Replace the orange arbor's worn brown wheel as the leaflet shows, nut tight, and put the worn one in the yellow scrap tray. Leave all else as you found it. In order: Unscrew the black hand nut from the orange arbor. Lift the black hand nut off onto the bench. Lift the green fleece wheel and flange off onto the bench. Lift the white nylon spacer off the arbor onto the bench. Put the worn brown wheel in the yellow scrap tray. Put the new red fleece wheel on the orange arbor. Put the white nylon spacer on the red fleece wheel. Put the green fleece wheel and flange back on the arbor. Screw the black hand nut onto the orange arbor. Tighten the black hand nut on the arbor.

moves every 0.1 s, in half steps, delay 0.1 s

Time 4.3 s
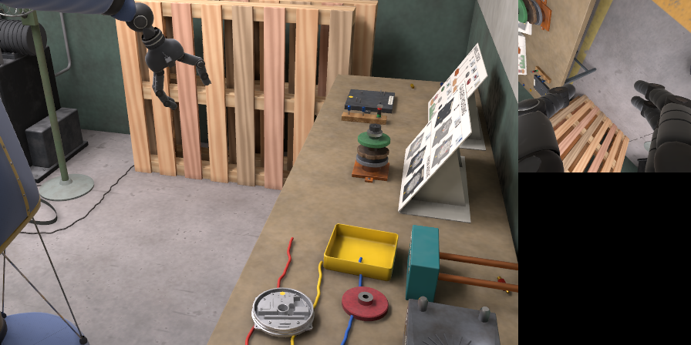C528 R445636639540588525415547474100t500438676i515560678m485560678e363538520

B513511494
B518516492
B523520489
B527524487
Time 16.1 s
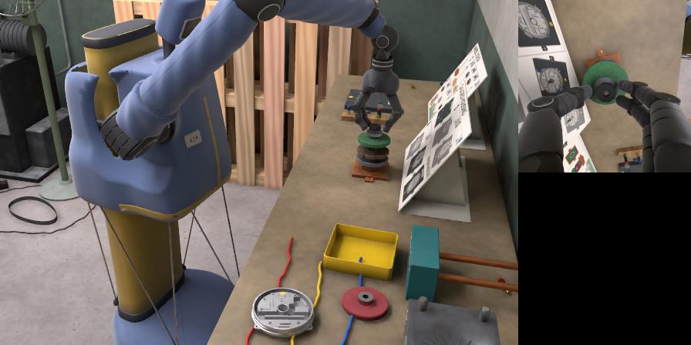C528 R588663637500600500423500564042t500467676i515532678m485532678e499555571

R498498502500590500500
R498498502500594500500
R498500502500594502500e522530483
R498498504500596500500
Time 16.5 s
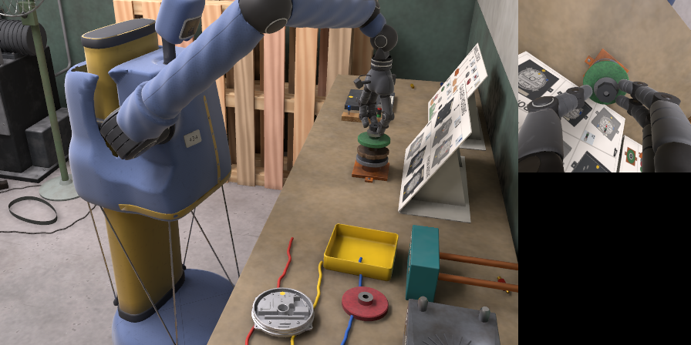C528 R587663636500600500484500599042t500467676i515532678m485532678e503561565

R495498505500598500500
R495500505500596502500e522530489
R498500504500596502500
R497498506498596500500
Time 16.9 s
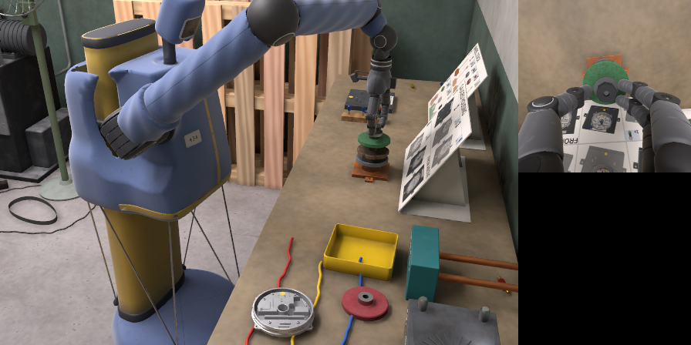C528 R587663637500600500557500582042t500467676i515532678m485532678e507568562

R498498504498594500500e515520496
R497498506500586500500e499496506
R499498506500580500500e499496506
R500496504500554500500
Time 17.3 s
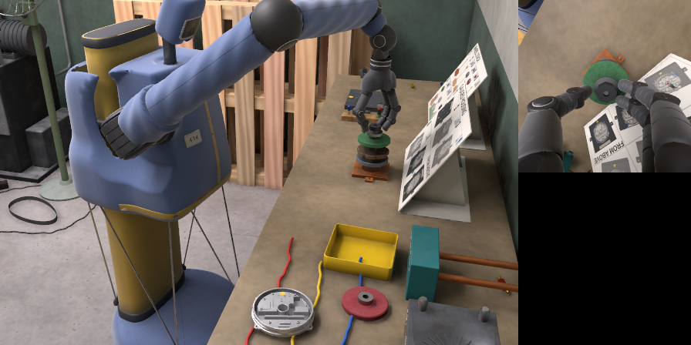C528 R586663637500600500596500528042t500467676i515532678m485532678e508569562

R500498502
R500500502500502500500
hold
Rt500502500i500498500m500498500
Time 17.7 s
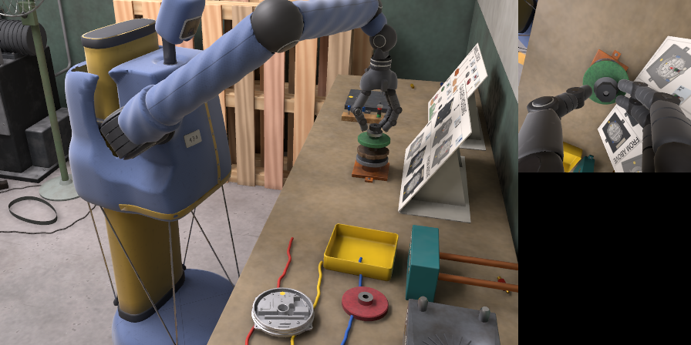C528 R587663637500600500598500520042t500467676i515532678m485532678e508569561

Rt500510500i500490500m500490500e498494504
Rt500511500i500489500m500489500e493488507
Rt500510500i500489500m500490500e491486509
R498498502500496500500t500502499i500500499m500498499e491486511
R498498502500464500500t500509496i500496498m500493497e489482511
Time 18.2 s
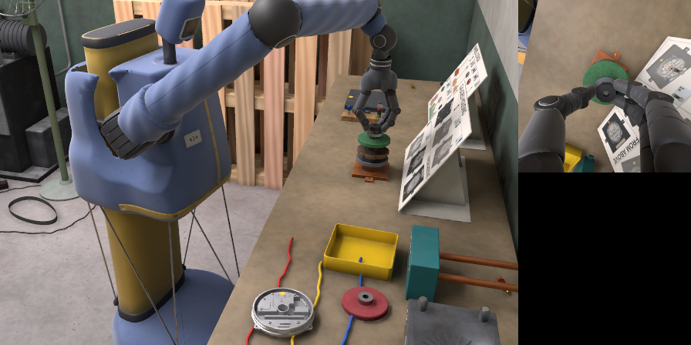C528 R587663637500600500598500520027t500475677i515524678m485525679e506565563

R498498502500426500500t500516493i500490496m500487495
R500498502500408500500t500514494e484476516
R500496502500402500500t500515494i500488496m500487495
R500496502500402500500i500489496
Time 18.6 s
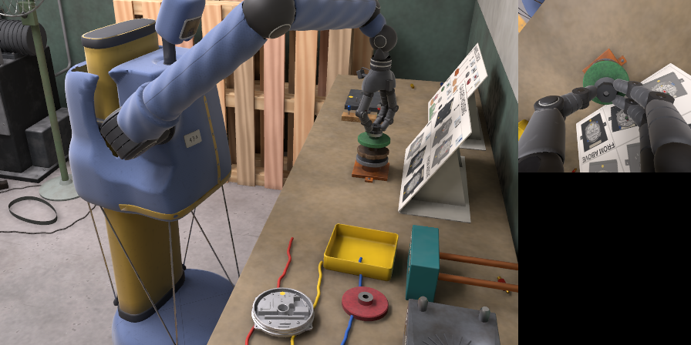C528 R587663637500600500572500570025t500477676i515524677m485524678e502560567

R500496502500402500500t500517493i500487496m500485495e481472522
R500496502500404500500
R500496502500410500500
R500496502500416500500
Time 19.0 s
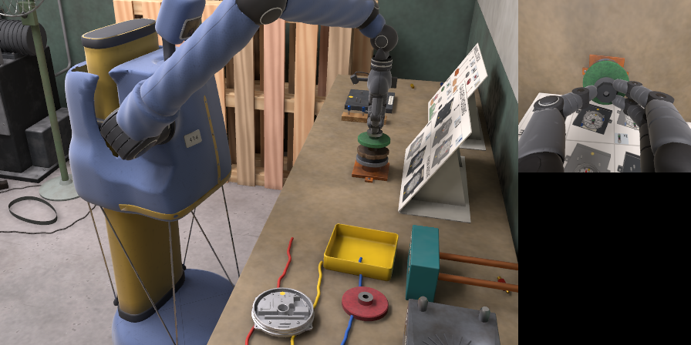C528 R587663637500600500505500600024t500476676i515523677m485524677e498554572

R500496502500412500500
R500496504500404500500
R500496504500400498500
R500496504500398498500
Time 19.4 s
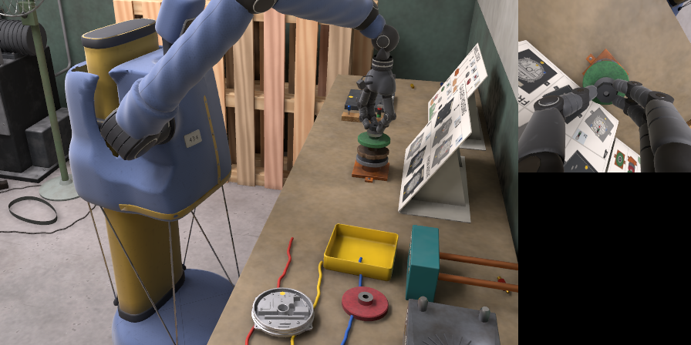C528 R588663637500600500438500579024t500476676i515523677m485524677e494549577

R500496504500396500500e479472538
R500496504500396500500
R500496504500394500500
R500496504500392500500e476476545
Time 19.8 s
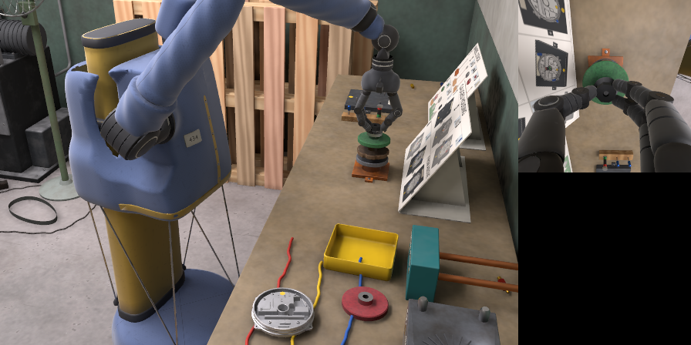C528 R588663637500600500400500510024t500476676i515523677m485523677e489542586

R498496504500392500500
R498496504500394500500
R498496504502394500500e478482544
R498496504502392500500
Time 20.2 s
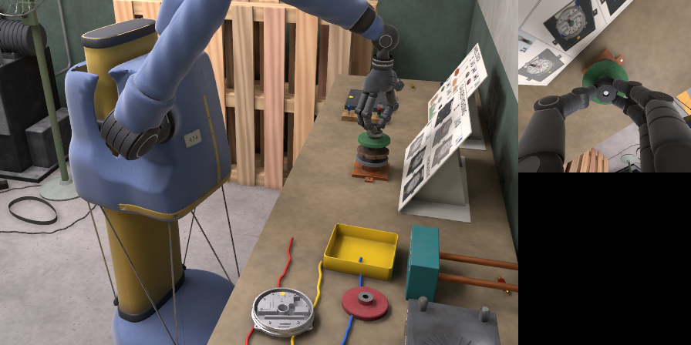C528 R588663638499600499426499433024t500476676i515523677m485524677e483537597

R498494504500392498500
R496496501500394498500
R496496501502394500500
R496496501500392500500
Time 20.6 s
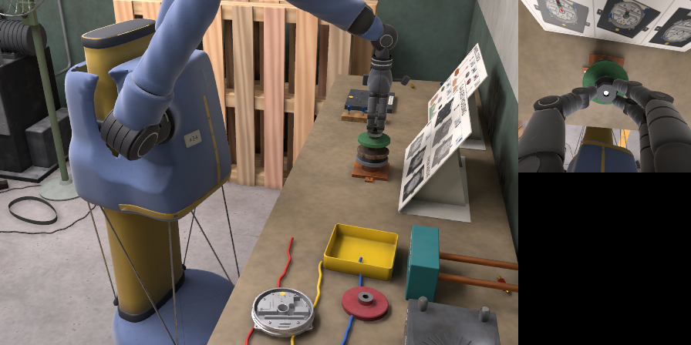C528 R587663638500600500501500400024t500476676i515523677m485524677e478534608

R496496501500398500500
R498496502500408500500e496498530
R498496500500414500500e501500506
R498496500500418500500e502502498
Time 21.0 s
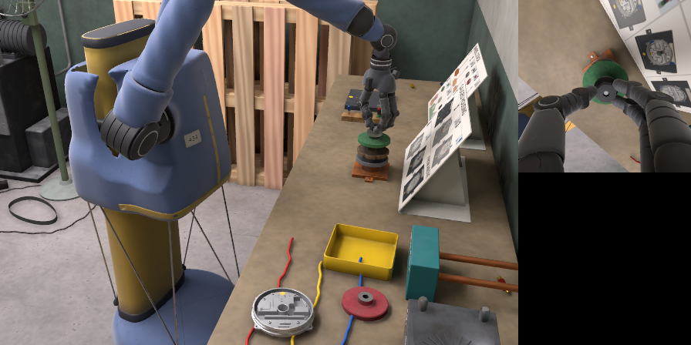C528 R587663638500600500569500428024t500476676i515523677m485524678e476532615

R498496500500418500500e504502497
R498496500500428500500e505502491
R498496502500462502500
hold
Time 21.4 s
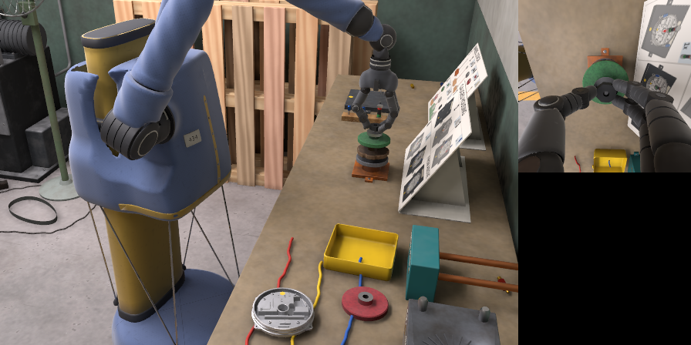C528 R587663638500600500597500476024t500476676i515523677m485524678e476533614

R500496502500498500500t500514496i500490497m500488497
Rt500512496i500492497m500490497
hold
hold
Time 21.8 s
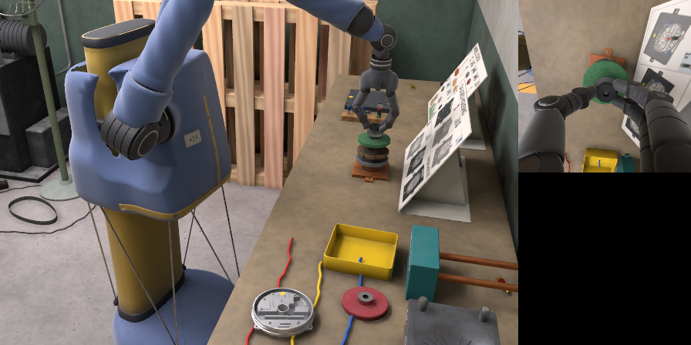C528 R587663638500600500597500478025t500476676i515523677m485524678e476533614

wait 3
R500494500t500508497i500495498m500493498e506502487
R500494500500504500500t500502500i500499500m500498500e509504477
R500494502500516500500t500499500i500501500m500501500e512506465
R500496502500534500500t500498500i500503500m500503500e518510452
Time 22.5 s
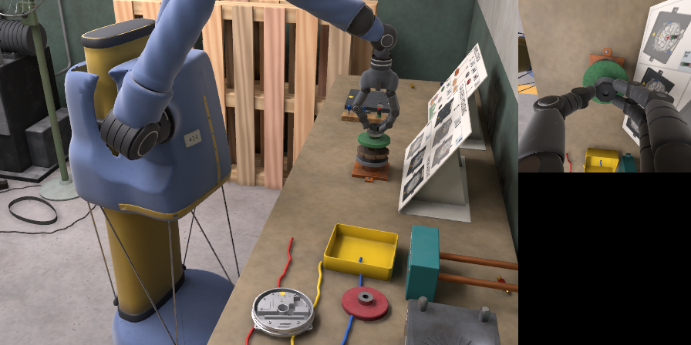C528 R587662638500600500596500472028t500474677i515524677m485525678e477533610

R500498502500560500500t500498500i500504500m500504500e523514442
R500498504500582500500t500496500i500506500m500505500
R500498504498596500500t500495500m500505500
R500498504498602500500i500504501
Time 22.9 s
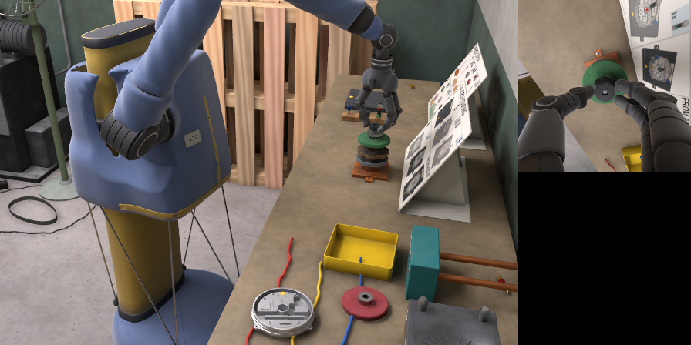C528 R587662638500600500564500423038t500469677i515529677m485530678e481536598

R501498504500606500500
R502498502500606500500
R500500502498608500500
R500498504498608500500
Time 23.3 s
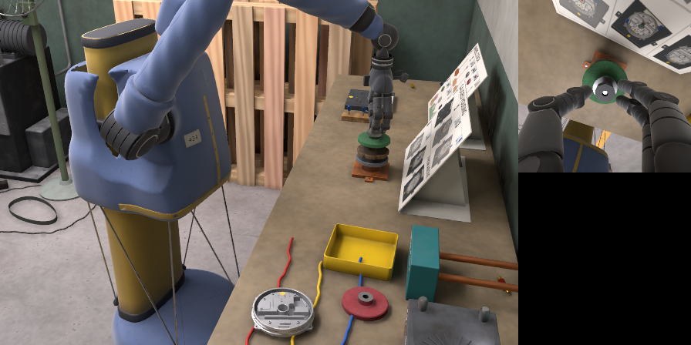C528 R588662638500600500486500401042t500467677i515531678m485531678e487541587

R500498504500606500500
R500498502500606500500
R500500500500606502500
R500500500498602502500e529532475
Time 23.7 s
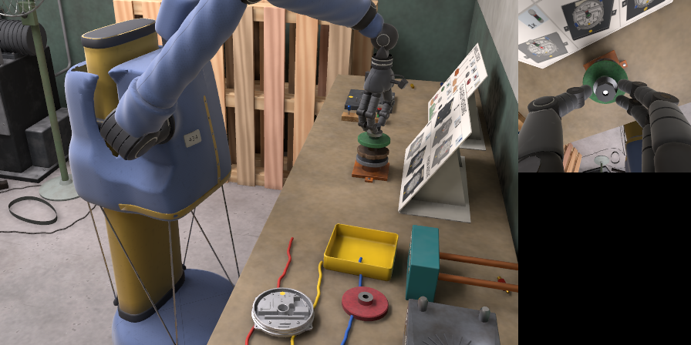C528 R588662638500600501418501443042t500467677i515531678m485531678e494548577

R500498500498596500500
R498498504500588500500
R498498502500584500500e518518488
R498500500498590502500
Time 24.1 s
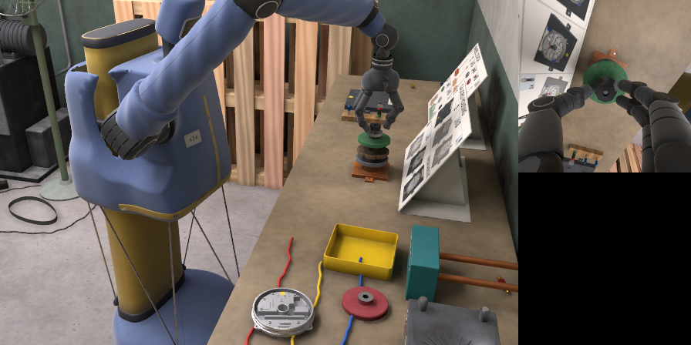C528 R588662637500600501401500511042t500467677i515531678m485531678e497553572

R498498502498598500500e522526485
R500500502500600500500
R498498502500598500500e523530481
R498498502500596500500
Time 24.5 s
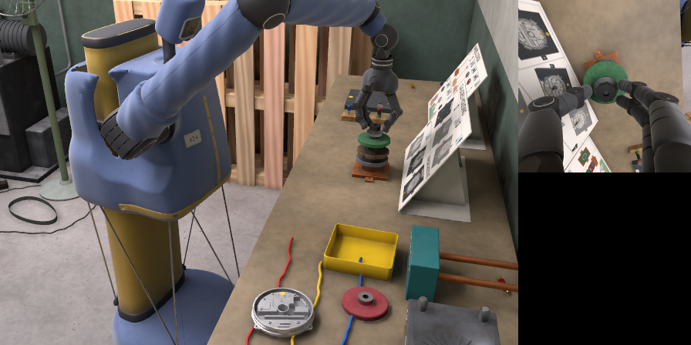C528 R588662636500600500436500576042t500467677i515531678m485531678e502559567

R495498505500596500500
R496500503500598502500e522530487
R498498504500598502500
R498498504500596500500
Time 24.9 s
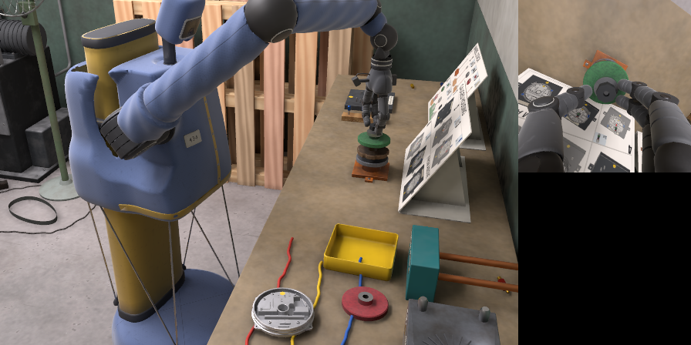C528 R587662637500600500506500600042t500467677i515531678m485532678e506566563

R498498504500594500500e520528488
R498498504500592500500e512516498
R497498506500588500500e501498506
R498500504500584502500e503500506
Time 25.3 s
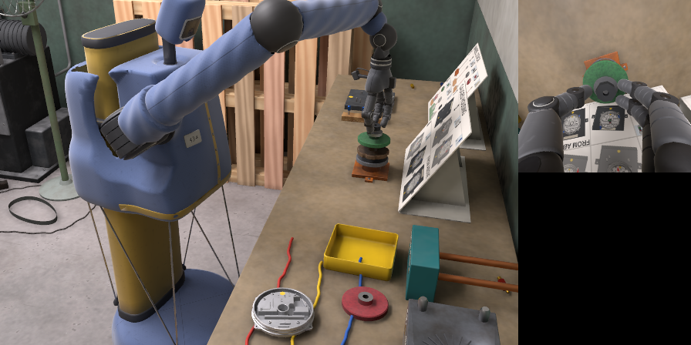C528 R587662637500600500570500571042t500467677i515531678m485532678e507568561

R498498504500566500500
R500498502500532500500
hold
hold
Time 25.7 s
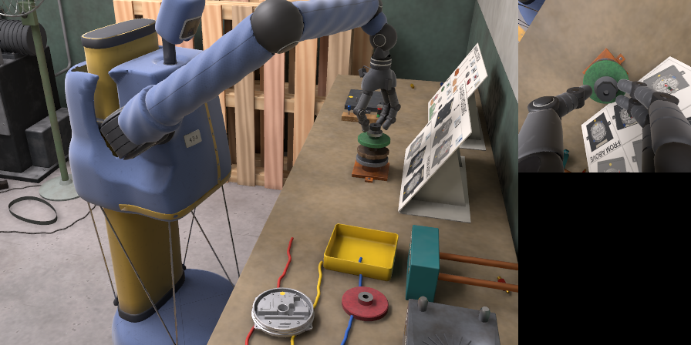C528 R587662637500600500588500547042t500467677i515531678m485532678e508570561

hold
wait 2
R500500504
hold
hold
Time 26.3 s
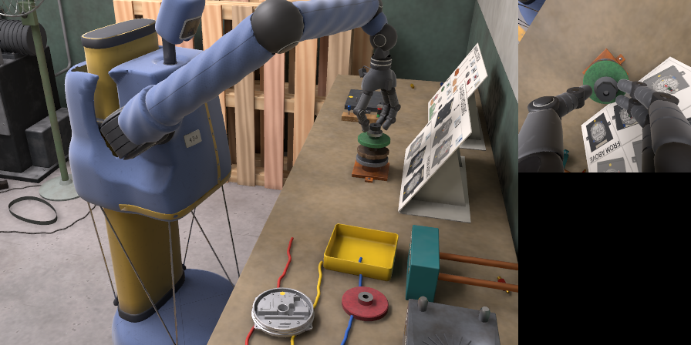C528 R587662637500600500588500547042t500467677i515531678m485532678e509570561

hold
Rt500508500i500492500m500492500e497494506
Rt500512500i500487500m500488500e493486509
R498498504498498500500t500505500i500496500m500496500e493484511
R500498504498490500500t500505498i500496498m500496498e491484511
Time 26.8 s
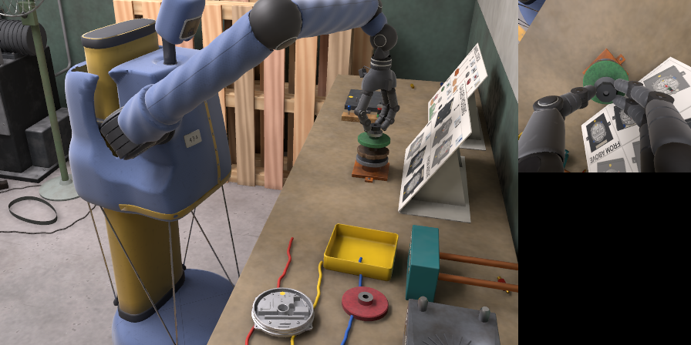C528 R587662637500600500588500548028t500474677i515524679m485525679e507567563

R500498502500458500500t500511495i500491496m500491496
R500498502500420500500t500518493i500485495m500486495e484478512
R500496500500404500500t500518493
R500496502500402500500t500518493i500486496m500486496e482472518
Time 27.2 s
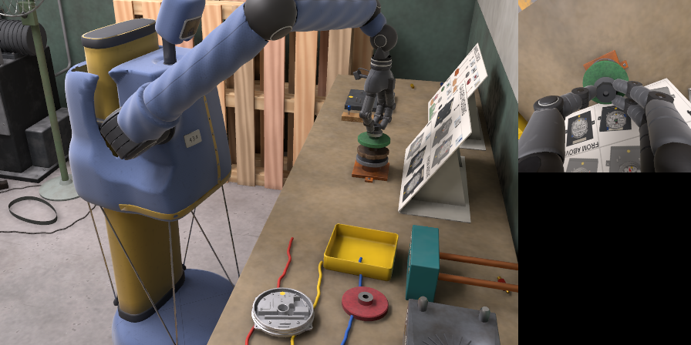C528 R587663637500600500553500585025t500476676i515523678m485524677e504562566

R500496502500402500500
R500496502500402500500e481472522
R502496502500406500500
R502496502500414500500
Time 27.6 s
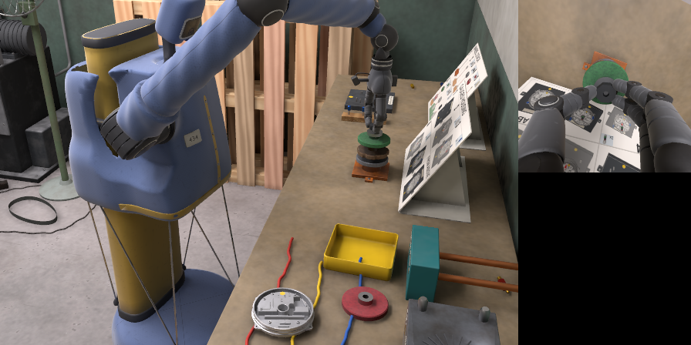C528 R587663637500600500481500598025t500476676i515523678m485523677e499555571

R502496502500416498500
R502496502500408498500
R501496504500400500500
R501496504500398500500
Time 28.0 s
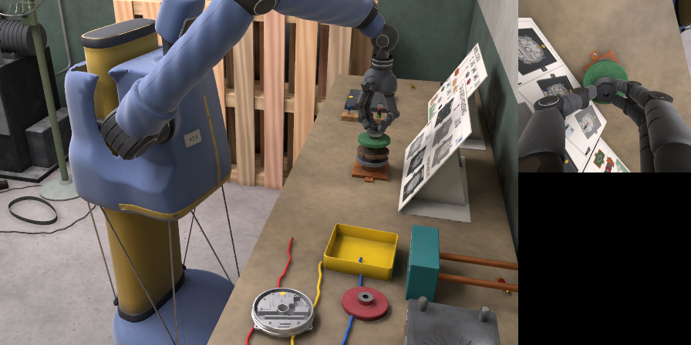C528 R588663637500600500421500562025t500476676i515523678m485523678e495550576

R500496504500396500500
R500496504500396498500e477474537
R499496506500398498500
R499496506500398498500
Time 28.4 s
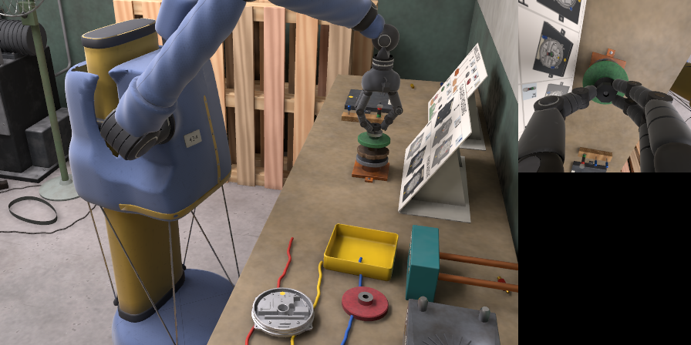C528 R588662637500600500401500486025t500476676i515523678m485523678e490544584

R500496504500398500500
R498496504500398500500e478476546
R498496504500396498500
R498496504500396498500
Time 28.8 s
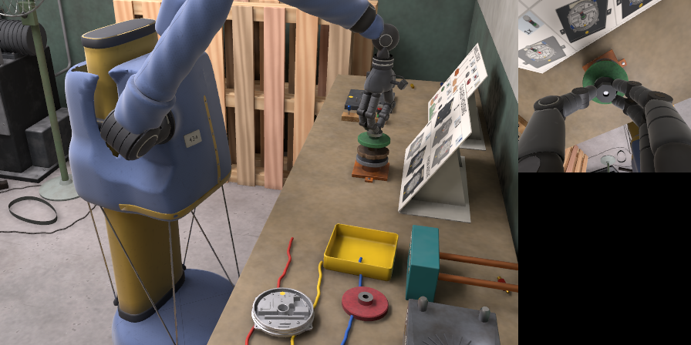C528 R588662638500600500441500419025t500476676i515523678m485523678e484538594

R498496504500398500500
R498496504500398500500
R496496501500396500500
R496496501502396500500e482488548
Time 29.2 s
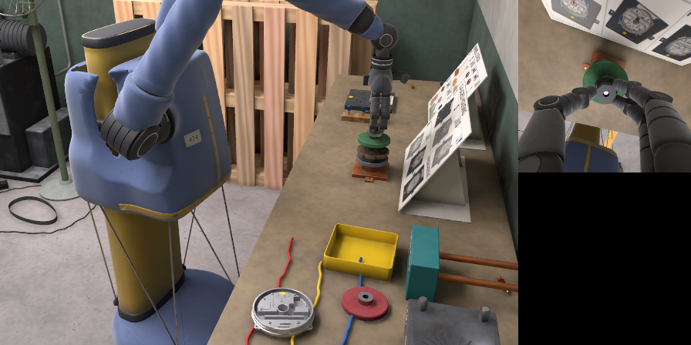C528 R587662638500600499517499402025t500476676i515523678m485523678e480534604

R496496501502398500500
R496496501500398500500
R496496500500400500500e493498537
R498496500500408500500e501502512
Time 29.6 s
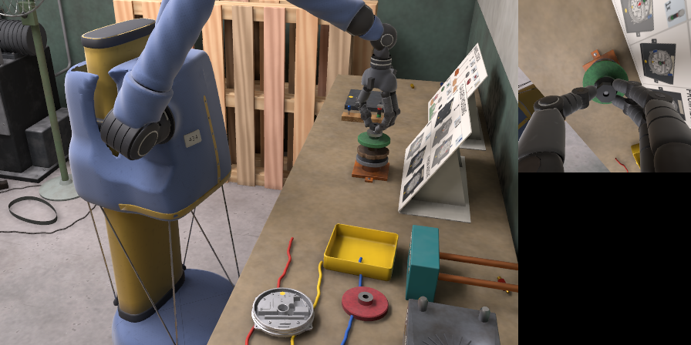C528 R587662638500600500582500443025t500476676i515523678m485523678e476532615

R498496500500416500500e504502502
R498496500500444500500
R498496500500478500500
hold
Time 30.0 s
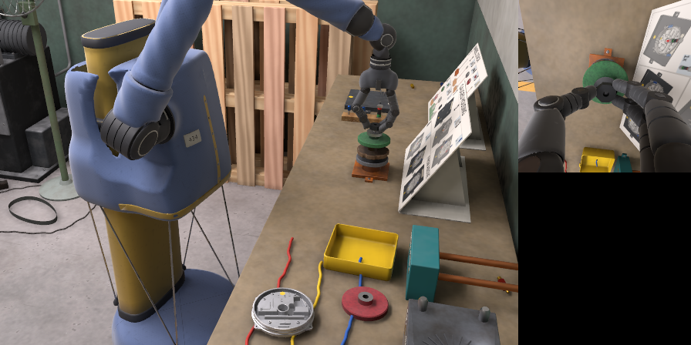C528 R587662638501600500599499483025t500476676i515523678m485523678e475532617

hold
R500496502t500512496i500491497m500491497
R500496502500504500500t500503499i500498499m500498499e510506481
R500496502500516500500t500499500i500501500m500501500e515506462
R500496502500534500500t500498500i500502500m500502500e519508448
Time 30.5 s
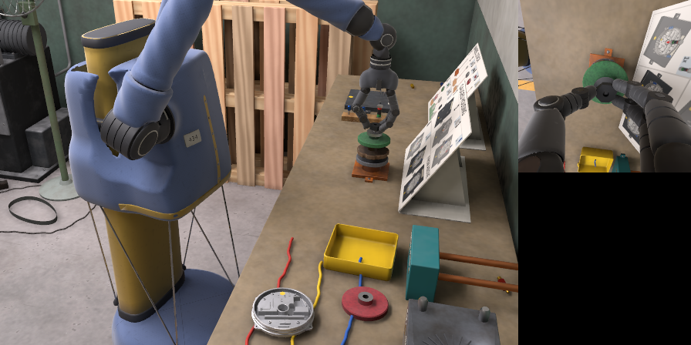C528 R587662638500600500598500480026t500475676i515523678m485524678e476533612

R500496502500560500500t500497500i500504500m500503500e524512440
R500498504500582500500t500496500i500506500m500505500
R500498504500596500500t500494500i500506500m500505500
R500498504500604500500m500504500
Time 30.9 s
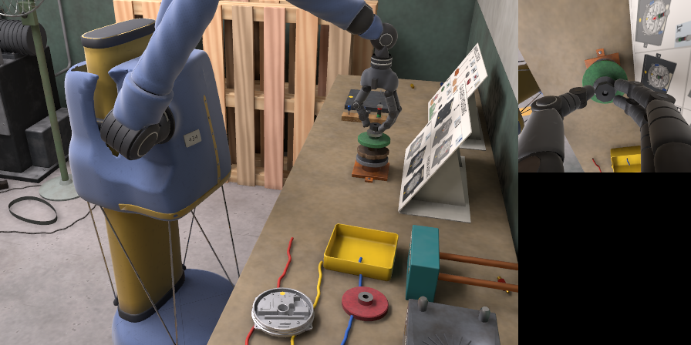C528 R587662638500600500575500434035t500470676i515528678m485528678e480535600

R500498504498606500500
R502498502498606500500i500501500
R502498502500606500500i500501500
R502500502500608500500
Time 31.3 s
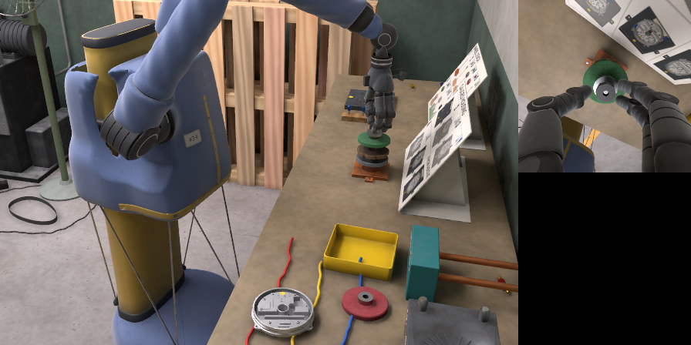C528 R587662638500600500502500400042t500467676i515531678m485531678e486540589

R500498502500606500500
R500498502500606500500
R500498500498606500500e530530471
R500500500498604502500
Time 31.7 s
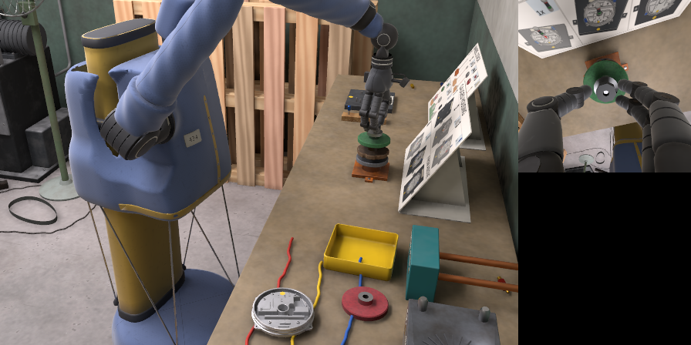C528 R588662638501600501427501431042t500467676i515532678m485531678e492546579

R500498502500602502500
R500498500500600500500e528532473
R498500500498598500500
R496498501498590500500e518520488
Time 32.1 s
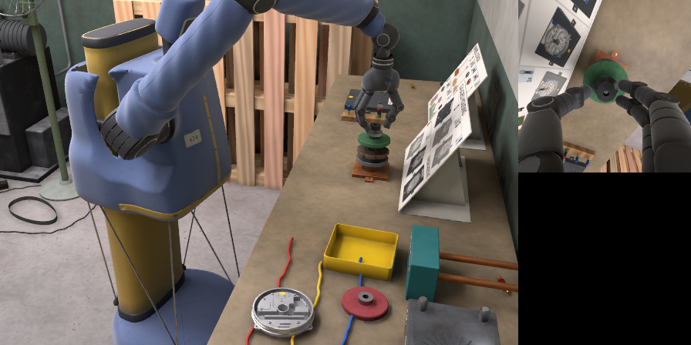C528 R588662637501600500400501503042t500467676i515532678m485531678e497553572

R498498502500584500500e513516490
R498498502500588500500
R498500502500594500500
R498500502500596502500e525530481
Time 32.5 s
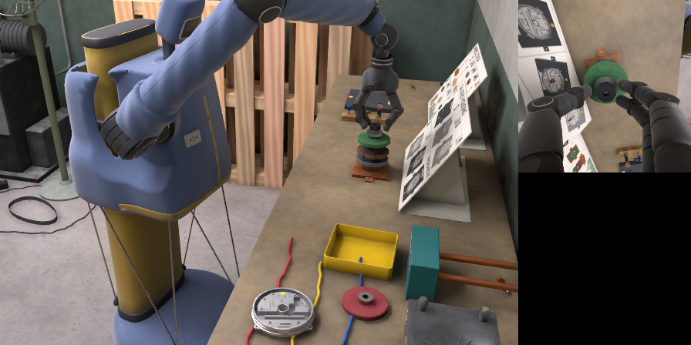C528 R588662637501600500426501567042t500467676i515532678m485531678e501558568

R498498504500596502500
R495498505500596500500
R496500503500598500500e520532484
R498498502500582500500
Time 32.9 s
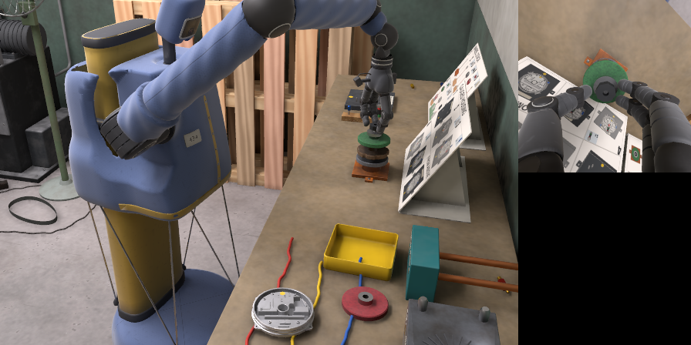C528 R587662637500600500492500600042t500467676i515532678m485531678e505564563

R500498504498542500500
hold
R498498504
hold
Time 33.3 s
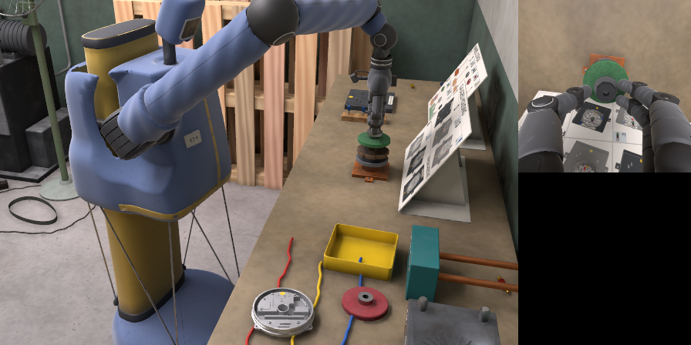C528 R587662637500600500520500598042t500467676i515532678m485531678e506566563

hold
Rt500502500i500497500m500498500e500496504
Rt500510500i500489500m500489500e495490507
R500498504t500512500i500488500m500488500e493486509
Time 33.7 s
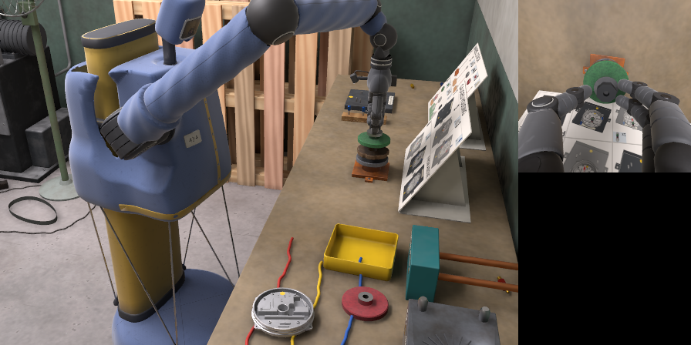C528 R587662637500600500520500598040t500468676i515530678m485530678e505564564

R500498502500492500500t500504500i500498500m500498500e493486511
R500498502500458500500t500502498i500498498m500498498e488482515
R502500502500422500500t500509496i500493497m500493497
R502498502500406500500t500512495i500490496m500490496e483474522
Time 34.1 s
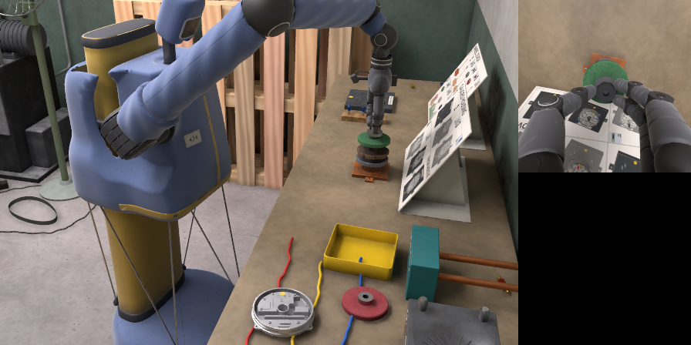C528 R587662637500600500497500600028t500474676i515524678m485525678e502560567

R502496502500402500500t500513495i500490497m500490497
R502496502500408500500t500514494i500489496m500489496
R502496502500416500500t500515494i500488496m500488496e492488513
R501496504500416500500t500516494i500487496m500486496
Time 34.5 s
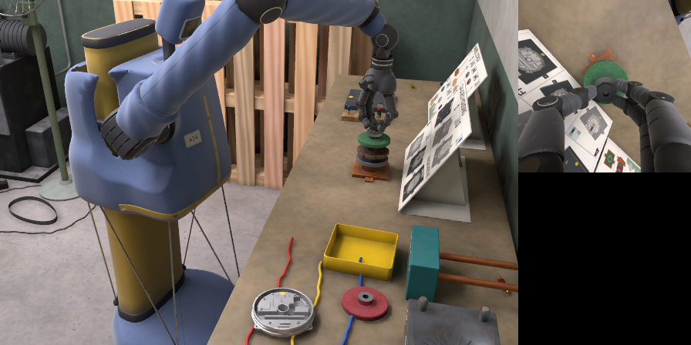C528 R588662637500600500432500573025t500476675i515523677m485524677e498554572

R501496504500408500500
R500496504500402498500e478472530
R500496504500400498500
R500494504500400500500
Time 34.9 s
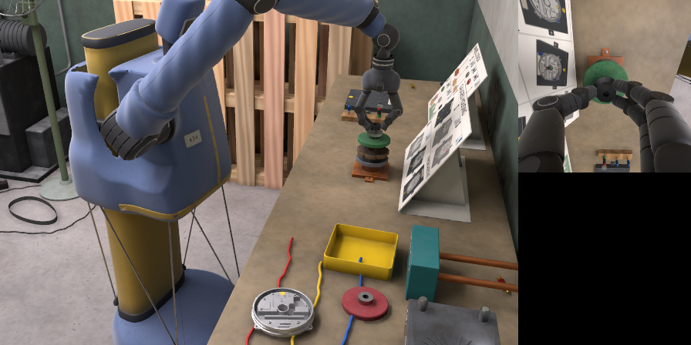C528 R588662637500600500400500510025t500476675i515523677m485524677e494548578

R500496504500400500500
R499496506500400498500e477474535
R500496504500400498500
R498496504502402500500
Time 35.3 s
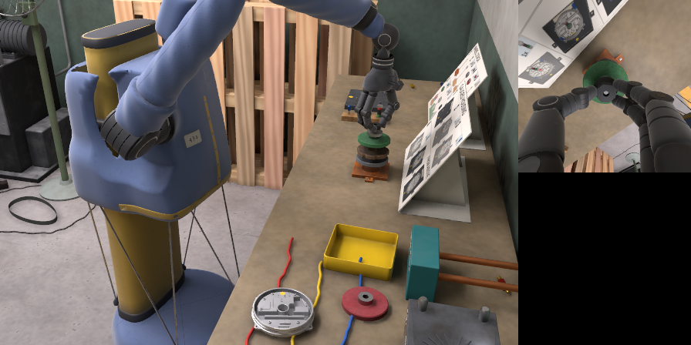C528 R588662638500600500422500437025t500476675i515523677m485524678e488542586

R498496504502402500500
R498496504500400498500e476476543
R498496504500400498500
R498496504500402500500
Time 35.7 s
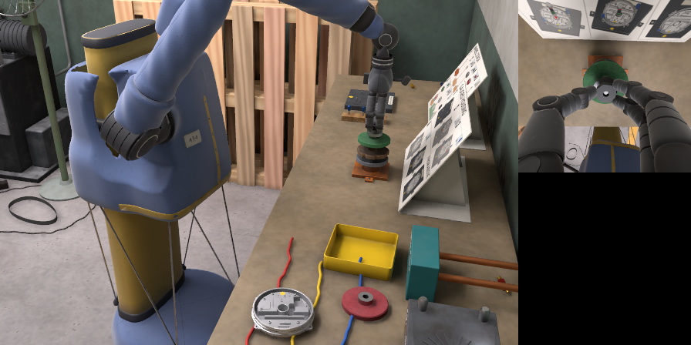C528 R588662638500600500488500401025t500476675i515523677m485523678e483537596

R498494502500400500500
R498494502502400500500
R496494501502400500500
R498496500500420500500
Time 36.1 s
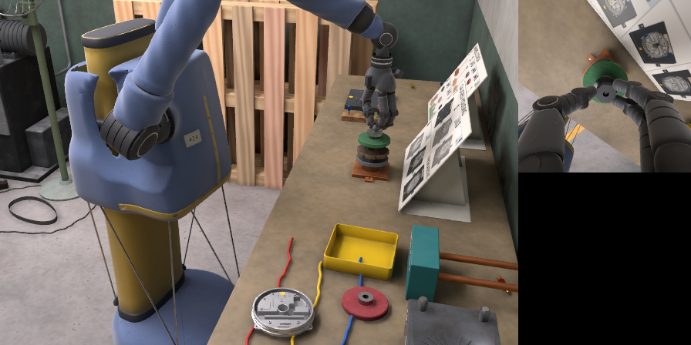C528 R587661638500600500561500421025t500476675i515523677m485523678e478534606

R498496502500460500500
hold
Rt500514496i500489497m500488496
Rt500510497i500492498m500491497
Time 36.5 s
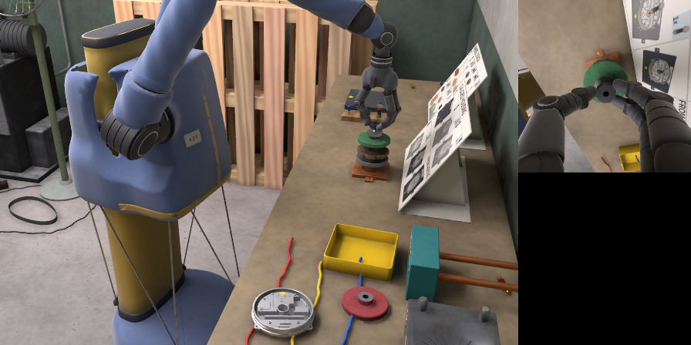C528 R587661638500600500580500440025t500476675i515523677m485523678e478533608

R498494502
R498486502
R500470502500502500500e498500484
R500452502500504500500e498500466
